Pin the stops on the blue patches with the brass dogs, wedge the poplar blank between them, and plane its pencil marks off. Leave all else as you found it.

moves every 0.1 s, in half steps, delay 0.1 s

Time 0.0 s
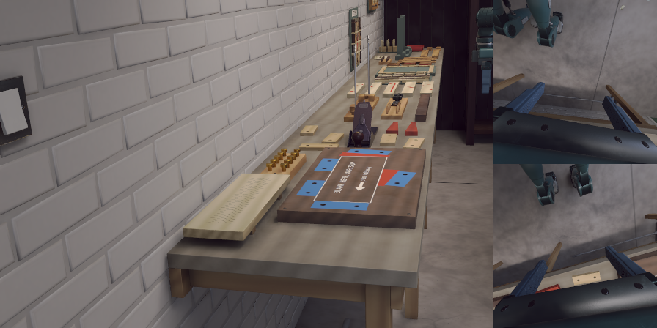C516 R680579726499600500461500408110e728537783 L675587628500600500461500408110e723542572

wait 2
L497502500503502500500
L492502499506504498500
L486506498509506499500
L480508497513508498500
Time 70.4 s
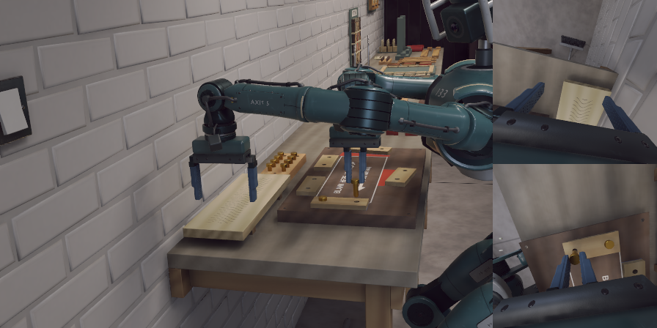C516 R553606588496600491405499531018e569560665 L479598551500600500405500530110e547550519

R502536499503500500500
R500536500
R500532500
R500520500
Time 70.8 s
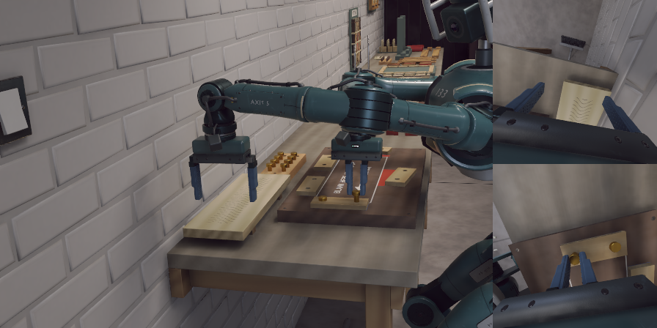C516 R553613588496600493405498531018e569563665 L479598551500600500405500530110e547550519

hold
hold
R500500500500500500513
hold
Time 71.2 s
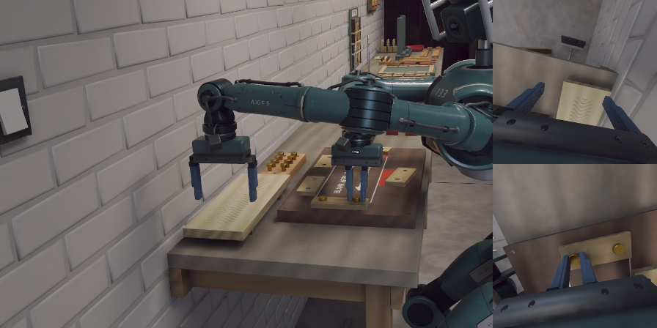C516 R553615588495600493405498531018e568564665 L479598551500600500405500530110e547550519

hold
hold
R500496500
R498472504
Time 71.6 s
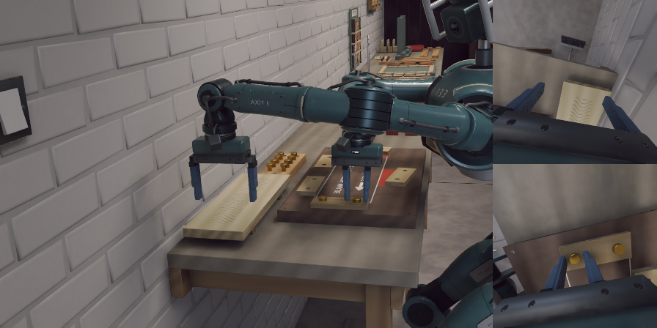C516 R553615588496600493405498531031e568564665 L479598551500600500405500530110e547550519

R496448515
R488456555502500499500
R476478598504500499500
R469494625506500498500
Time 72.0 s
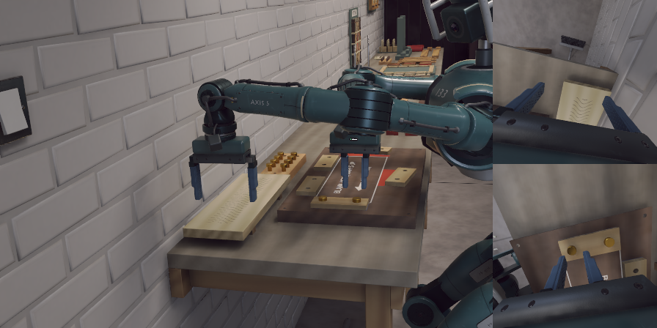C516 R551607595496600494405498531031e569560674 L479598551500600501405500530110e547550519

R470500627505500497500
R471502626505500497500
R470502627506500498500
R470502627508500497500
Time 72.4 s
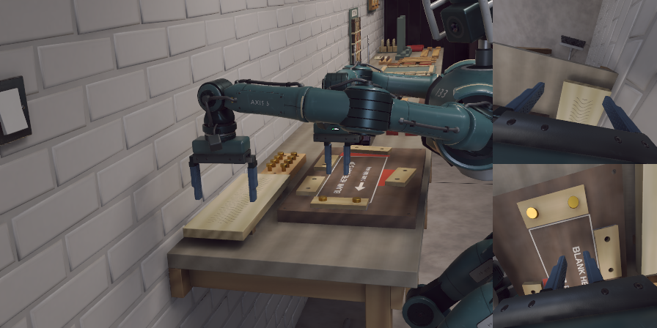C516 R545607622497600497405498531031e574561695 L479598551500600500405500530110e547550519

R470502627508500497500
R470502627505500497500
R470502627506500498500
R470502627506500498500
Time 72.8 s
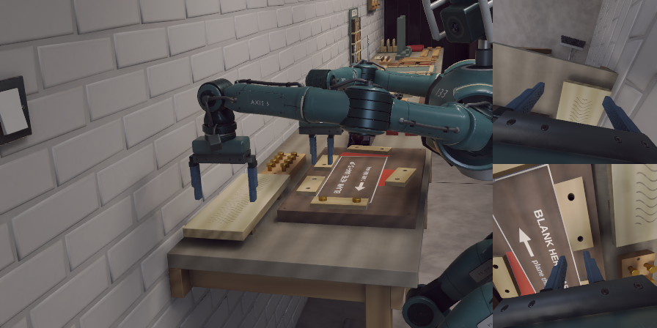C516 R539607648499600501405499530031e583562710 L479598551500600500405500530110e547550519

R470500627508500497500
R470500627506500498500
R470500627506500498500
R470502627506500498500
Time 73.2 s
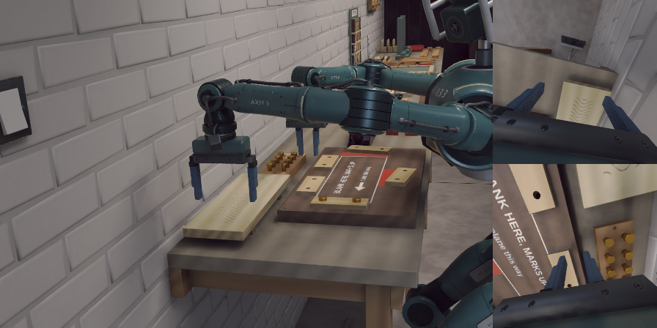C516 R532607675501600505405499530031e590563720 L479598551500600500405500530110e547550519

R470504624506500498500
R474518612506500498500
R479534588506500498500
R487542551
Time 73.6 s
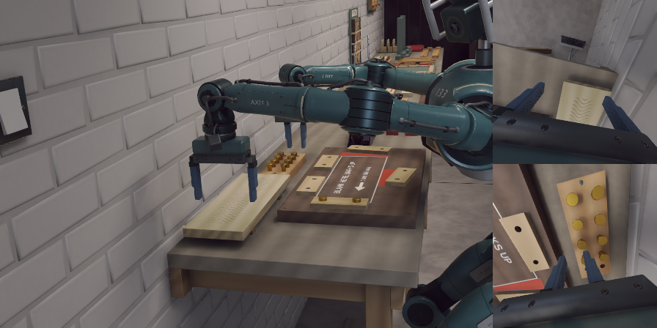C516 R527610700503600509405500530031e594564723 L479598551500600500405500530110e547550519

R496538518
R500522500
hold
hold
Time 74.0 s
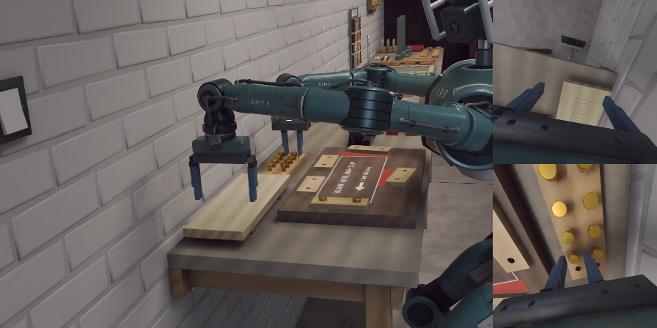C516 R526616704503599510405500530031e594567724 L479598551500600500405500530110e547550519

hold
R500500500500500500478
hold
hold
hold
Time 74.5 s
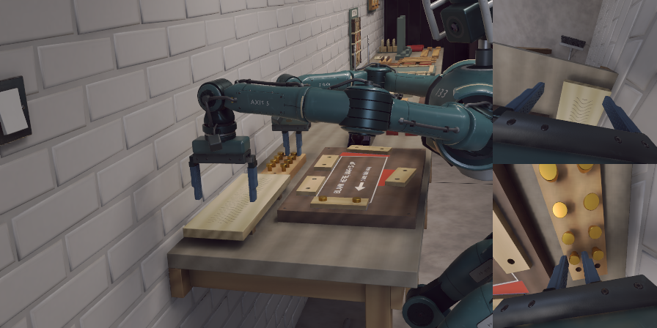C516 R526616704503599510405500530019e594567724 L479598551500600500405500530110e547550519

hold
hold
R500488500
R500466500
R507440493
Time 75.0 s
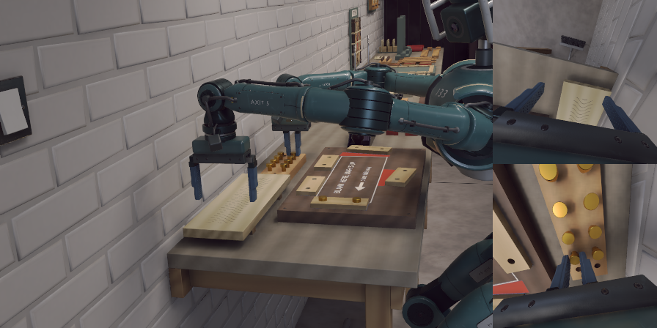C516 R526613704503599510405500530018e594565724 L479598551500600500405500530110e547550519

R521422481
R544434462
R573466436
R591492421e533478523
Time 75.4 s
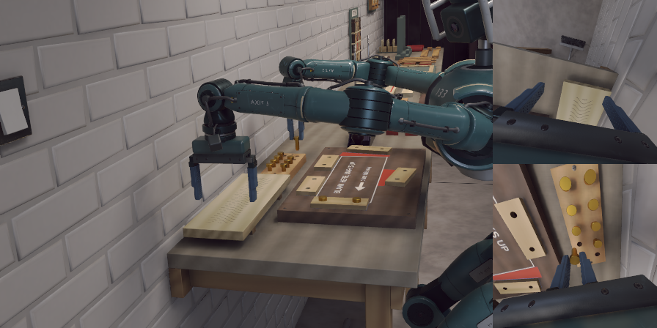C516 R532601698502599510405499530018e598560726 L479598551500600500405500530110e547550519

R599498415e530472518
R601500414e524474513
R601502414
R598500413
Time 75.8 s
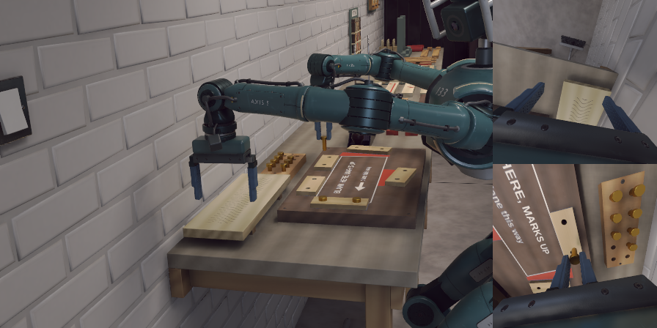C516 R553601681502599511405499530018e602555729 L479598551500600500405500530110e547549519

R598500413
R600500412
R600500412
R598500413e463472462
